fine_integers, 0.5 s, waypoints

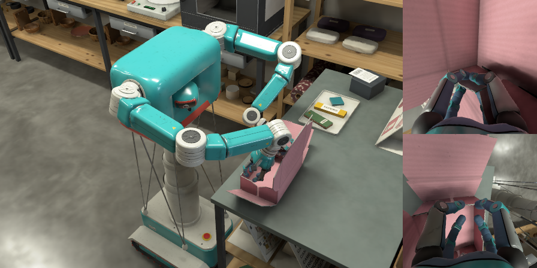R 468 -118 107, -32 -15 -94, -73 67 14, 28, tips 0 -21 123, 21 0 123, 0 21 123, -21 0 123. L 506 112 50, 86 4 -51, -33 -72 -61, 0, tips 0 6 121, 7 0 122, 0 -8 122, -8 0 122. Base. Camera 1000 -1045 1206, -48 59 -65, 80 59 -6
46762,-11822,10714,11443,-25335,145,2840,0,-2128,12333,2085,0,12330,0,2053,12288,-2063,0,12298,50594,11250,5046,-22604,8796,-12711,14,0,579,12139,691,0,12225,0,-775,12214,-794,0,12208,0,0,0

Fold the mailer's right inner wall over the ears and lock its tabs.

48031,-18742,13534,12653,-27891,-3745,5940,0,-3628,12333,3685,0,12330,0,3653,12288,-3663,0,12298,50454,11362,4365,-22318,8672,-12929,0,0,-2021,9839,-3209,-200,7926,0,3124,7716,3107,-200,8005,24,0,0
